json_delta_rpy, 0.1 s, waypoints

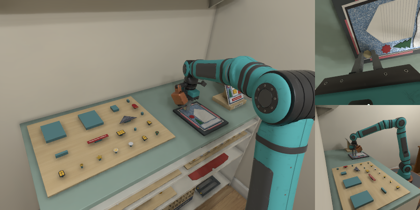R 546 -507 825, 0 0 -100, -92 38 0, 23. Camera 247 365 1417, 40 -73 -55, -85 -52 8

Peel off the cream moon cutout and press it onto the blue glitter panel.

{"arm": {"position": {"x": -1.5, "y": -2.2, "z": -0.7}, "rotation": {"roll": -0.1, "pitch": -0.1, "yaw": -0.1}, "grip": 0.19}}
